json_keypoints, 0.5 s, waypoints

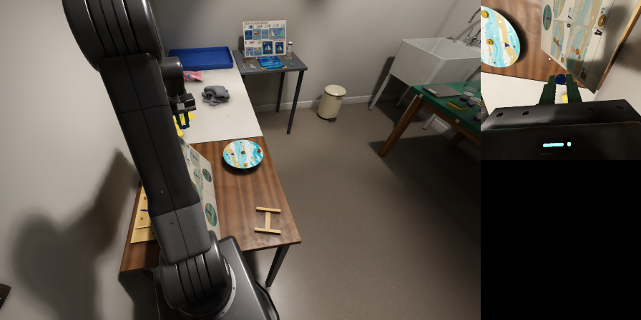R 600 -100 275, 8 0 -100, -2 100 0, 18. Base. Camera -95 -33 775, 62 -28 -73, -41 -91 0
{"arm": {"points": [590.2, -99.7, 394.6, 600.5, -118.3, 275.0, 599.6, -80.8, 275.0]}, "base": [0.0, 0.0, 0.000]}

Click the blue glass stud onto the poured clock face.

{"arm": {"points": [580.4, -189.1, 312.8, 588.7, -201.0, 193.2, 591.4, -181.2, 193.1]}, "base": [-0.1, -0.1, 0.000]}
